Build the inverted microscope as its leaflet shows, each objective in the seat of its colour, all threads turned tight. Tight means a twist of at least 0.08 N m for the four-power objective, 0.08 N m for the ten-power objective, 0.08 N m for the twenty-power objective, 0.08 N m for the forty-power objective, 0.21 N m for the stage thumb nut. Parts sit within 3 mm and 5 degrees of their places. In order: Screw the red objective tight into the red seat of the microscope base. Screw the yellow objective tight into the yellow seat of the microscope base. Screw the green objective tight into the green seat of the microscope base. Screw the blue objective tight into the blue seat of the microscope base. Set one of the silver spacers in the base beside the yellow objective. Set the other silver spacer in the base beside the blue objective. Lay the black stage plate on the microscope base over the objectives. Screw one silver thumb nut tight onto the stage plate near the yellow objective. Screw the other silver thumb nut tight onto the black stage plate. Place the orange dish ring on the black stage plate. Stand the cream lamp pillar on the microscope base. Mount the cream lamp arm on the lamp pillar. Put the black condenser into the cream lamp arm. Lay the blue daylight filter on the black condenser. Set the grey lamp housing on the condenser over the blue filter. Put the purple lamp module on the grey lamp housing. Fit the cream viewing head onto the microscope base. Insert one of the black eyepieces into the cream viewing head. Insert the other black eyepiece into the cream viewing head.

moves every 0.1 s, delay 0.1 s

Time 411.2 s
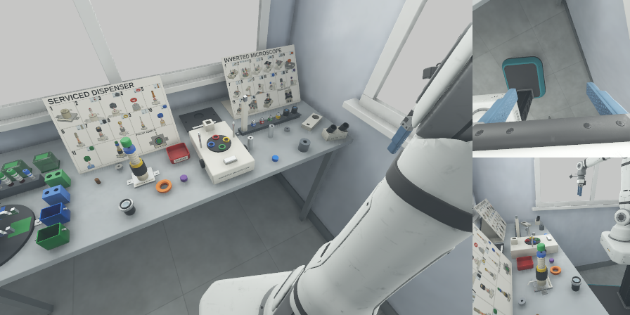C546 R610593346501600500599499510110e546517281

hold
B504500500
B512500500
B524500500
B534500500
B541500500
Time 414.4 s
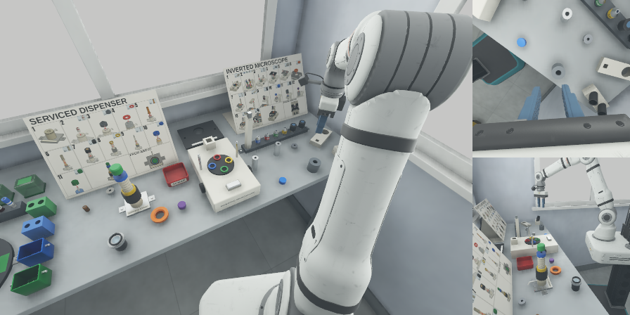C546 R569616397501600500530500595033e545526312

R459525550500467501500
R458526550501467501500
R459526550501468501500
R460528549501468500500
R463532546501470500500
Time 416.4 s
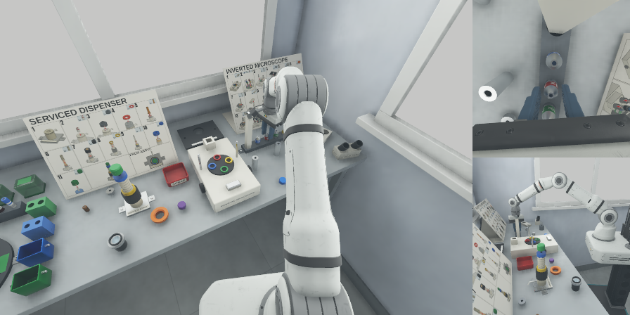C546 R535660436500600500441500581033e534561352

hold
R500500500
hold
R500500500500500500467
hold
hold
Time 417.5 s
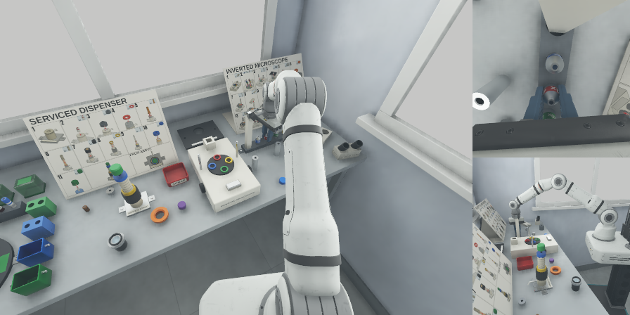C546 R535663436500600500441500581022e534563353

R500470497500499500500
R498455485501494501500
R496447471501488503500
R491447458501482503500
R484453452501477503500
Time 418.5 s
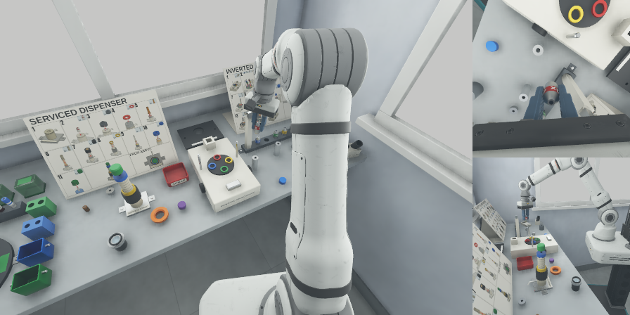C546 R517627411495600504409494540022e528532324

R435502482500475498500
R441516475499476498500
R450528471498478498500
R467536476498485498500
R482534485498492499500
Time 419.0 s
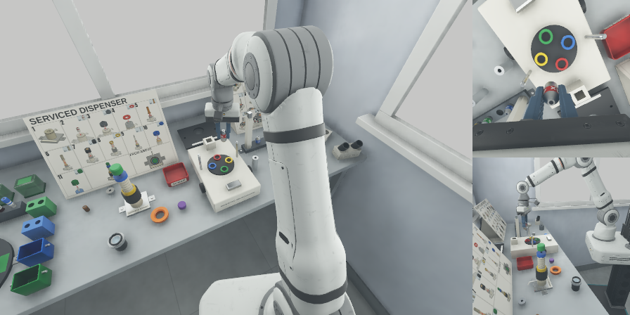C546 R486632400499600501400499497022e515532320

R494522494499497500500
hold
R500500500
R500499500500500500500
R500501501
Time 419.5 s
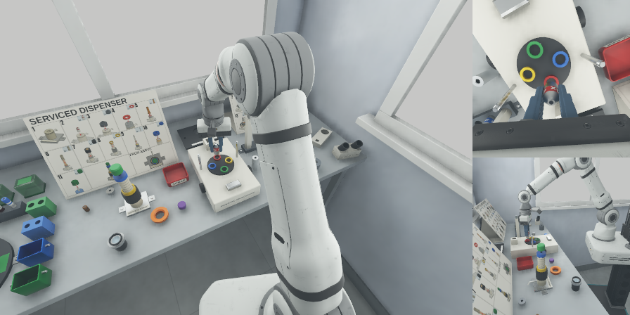C546 R482641396500600500401500490022e511534322

R500507501
R500514501
R500514501
R500509501
R500504500
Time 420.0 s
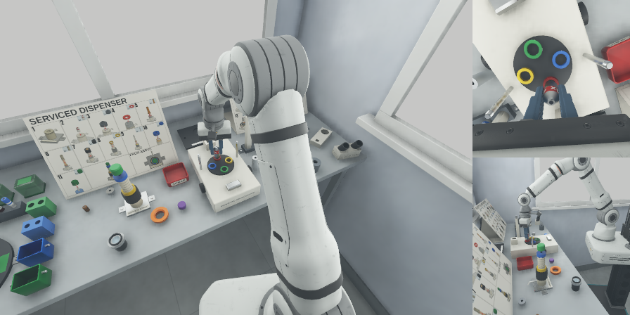C547 R481646396500600500401500490022e510535324

R500501500500504500500
R500500500500525500500
R500500500500548500500
R500500500500560499500
R500500500500563499500
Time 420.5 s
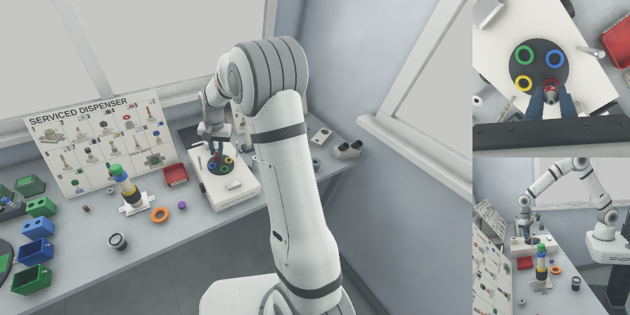C546 R482647396500600500403500523022e510536325

R500500500500563499500
R500500500500563499500
R500500500500563499500
R500500500500563499500
R500500500499563499500
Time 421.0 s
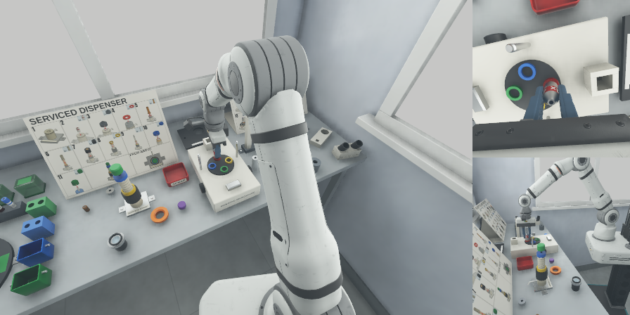C546 R481647396499600500478499598022e510536324

R500500500499563499500
R500500500499563499500
R500500500499563499500
R500500500499563499500
R500500500499563499500
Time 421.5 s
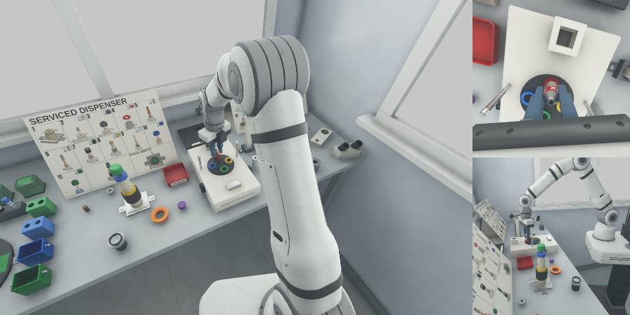C546 R482647396499600501578500562022e510535324

R500500500499563499500
R500500500499563500500
R500500500499563500500
R500500500499564500500
R500501500499564500500
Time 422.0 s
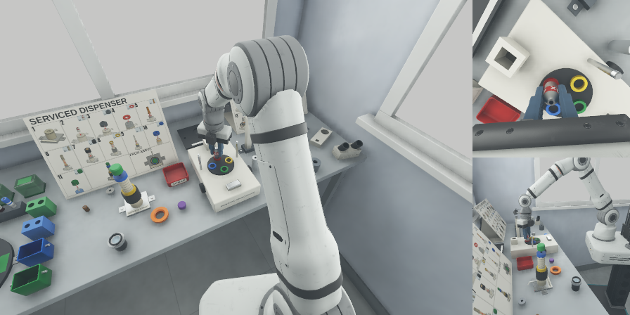C546 R482647396500600501590500457022e510535324

R500501500499563500500
R500501500499563500500
R500501500499563500500
R500501500499563500500
R500501500499563500500
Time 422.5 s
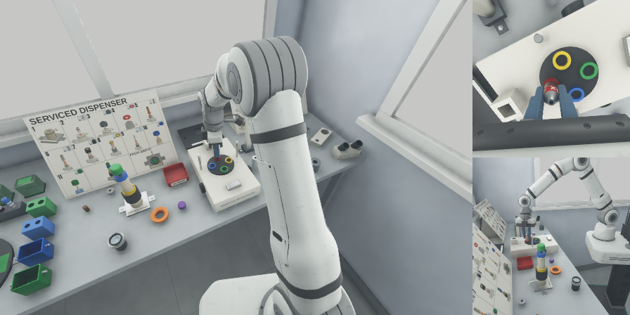C546 R482647396500600501500501400022e510536325

R500501500500563500500
R500501500500559500500
R500501500500538500500
R500501500500516500500
hold
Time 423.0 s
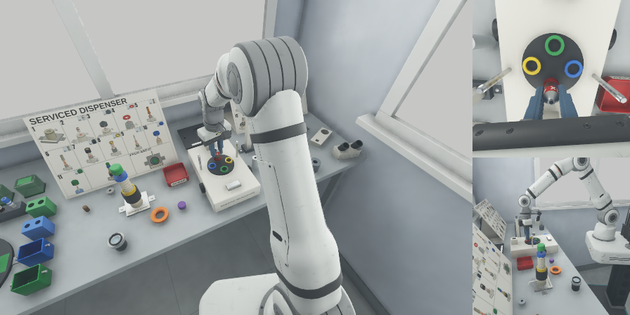C546 R482647396500600500416500445022e510536325

hold
R500501500500495500510
R500501500500488500509
R500500500500469500500
R500499500500450501500
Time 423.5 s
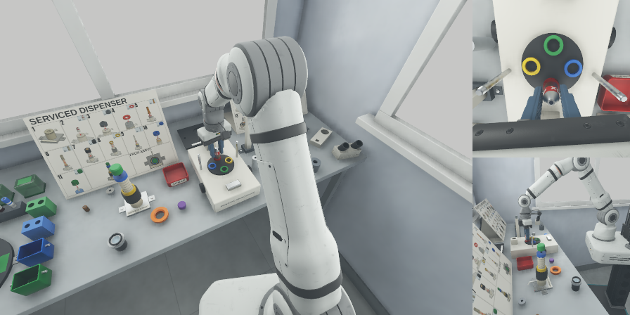C546 R482647396500600500419500442031e510536325

R500498500500439501500
R500499500500437500500
R500499499500437500500
R500499499499437500500
R500499500499437501500
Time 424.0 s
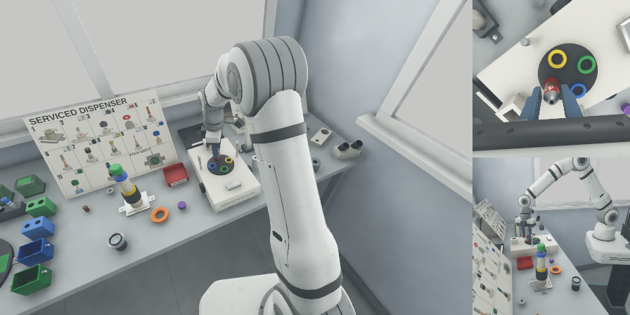C546 R481647396500600500506500400031e510536324

R500499500500437501500
R500499500500437501500
R500499500500437500500
R500500500500437500500
R500499500500437501500
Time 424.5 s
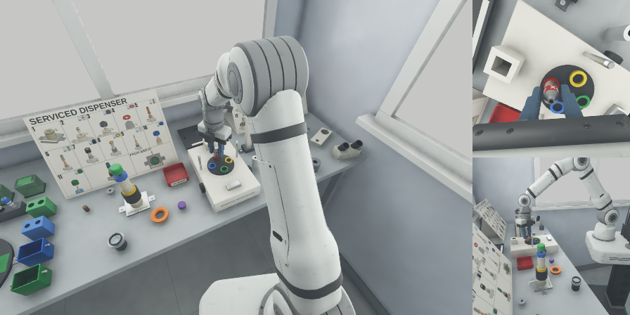C546 R481646396500600500592500462031e510536324

R500499500500437501500
R501499500500437500500
R500500500500437500500
R500500499500437500500
R500500500500437501500
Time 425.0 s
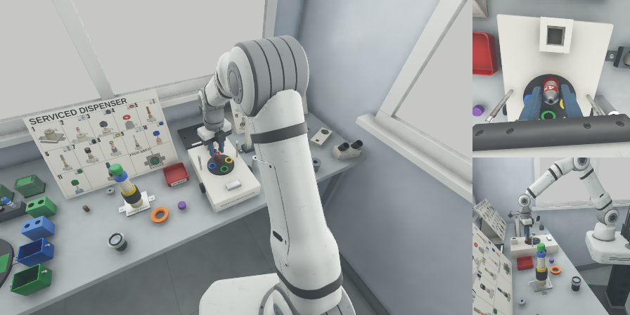C546 R482646396500600500575500566031e510535324

R500500500500436501500
R500500500500437500500
R500500500500437500500
R500500500500437500500
R500500500500437501500
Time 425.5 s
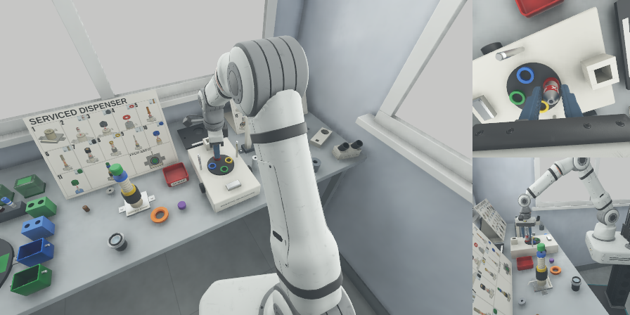C546 R481646396500600500472500596031e510536324

R500499499500437501500
R500499500500437500500
R501500500500437500500
R500500500500441501500
R500500500500462501500
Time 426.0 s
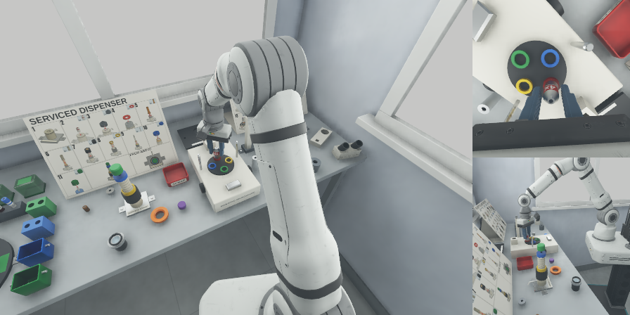C546 R482646396500600500401500517031e510536324

R500499500500485500500
hold
R500500500500500500500
hold
R500500499500501500484
R500500500500504500500
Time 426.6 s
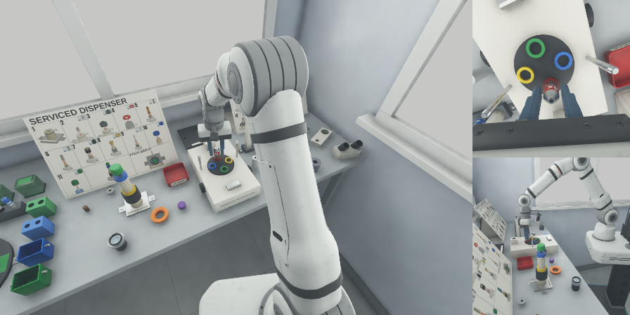C546 R482646396500600500401500483031e510536324

R500499500500511500500
R500500500500530500500
R500500500500550500500
R500500500500561499500
R500500500500563499500
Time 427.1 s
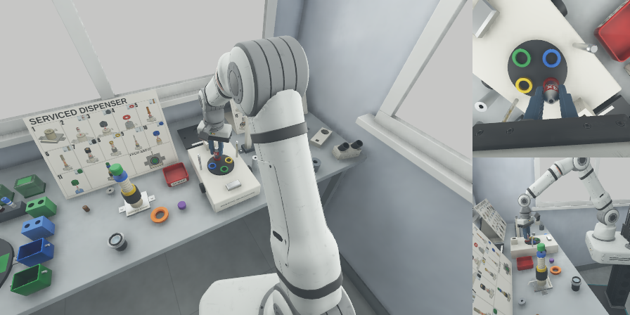C546 R482646396500600500406500534022e510536324

R500500500500563499504
R500500500500563499500
R500500500500563499500
R500500500500563499500
R500500500500563499500
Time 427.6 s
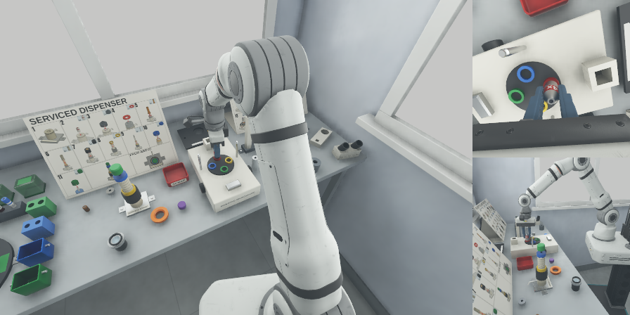C546 R482646396499600500489500599022e510535324

R500500500499563499500
R500500500499563499500
R500500500499563499500
R500500500500563499500
R500500500500563499500
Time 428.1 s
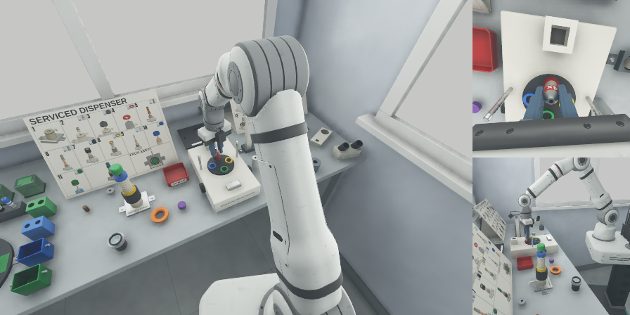C546 R482646396500600500585500553022e510535324

R500500500500563499500
R500500500500563499500
R500500500500563499500
R500500500500563499500
R500500500500563499500
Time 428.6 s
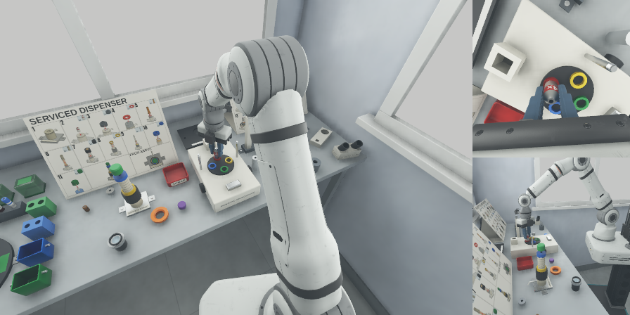C546 R481646396500600500585500447022e510536324

R500500500500563499500
R500500500500563499500
R500500500499563499500
R500500500499563499500
R500500500500563499500
